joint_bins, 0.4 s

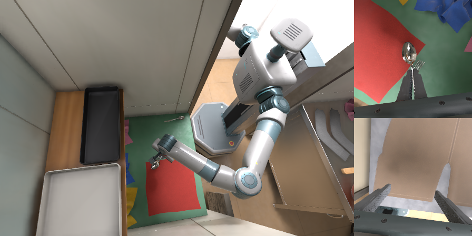R joints 93 51 -83 125 96 -96 74, 492 -239 930, 0 0 -100, 0 -100 0, 128. L joints 101 52 -108 96 94 -77 87, 640 360 863, 5 -1 -100, 71 -71 5, 6. Torso joints 617. Base. Camera 697 551 1850, -16 -38 -91, -98 14 12

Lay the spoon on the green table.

128 128 128 128 128 128 128 255 132 143 124 131 130 125 68 10 127 128 128 128
